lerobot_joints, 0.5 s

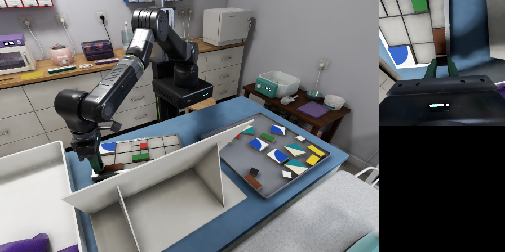R joints 57 70 35 0 76 59, 399 -643 49, -1 0 -100, 90 -44 0, 26. Torso joints 495. Base. Camera 944 -711 541, -62 52 -58, 64 77 1
{"j1.pos": 57.0, "j2.pos": 69.6, "j3.pos": 34.9, "j4.pos": -0.4, "j5.pos": 75.6, "j6.pos": 59.3, "grip.pos": 24, "t1.pos": 495.4, "forward.pos": 0.0, "left.pos": 0.0, "turn_left.pos": 0.0}

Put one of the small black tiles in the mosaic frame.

{"j1.pos": 57.0, "j2.pos": 70.2, "j3.pos": 35.1, "j4.pos": -0.4, "j5.pos": 74.7, "j6.pos": 59.2, "grip.pos": 21, "t1.pos": 495.4, "forward.pos": 0.2, "left.pos": 0.1, "turn_left.pos": 0.0}
